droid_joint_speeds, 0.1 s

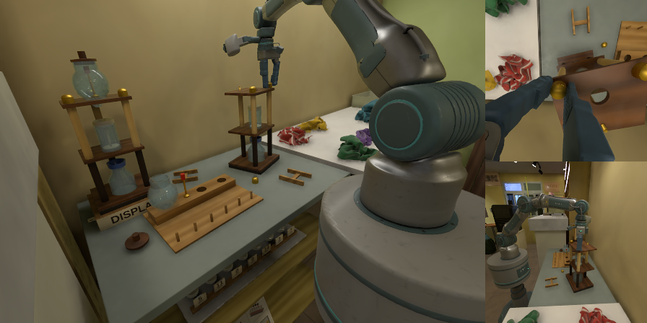R joints 0 41 58 0 82 -9, 701 -6 356, -2 0 -100, -15 99 0, 25. Torso joints 197. Base. Camera -227 411 453, 87 -27 -41, -32 -95 -6

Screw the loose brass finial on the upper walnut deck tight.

[0.01, 0.05, -0.09, 0.00, 0.01, 2.09, 0.76, 0.000, 0.000, 0.000, 0.00]
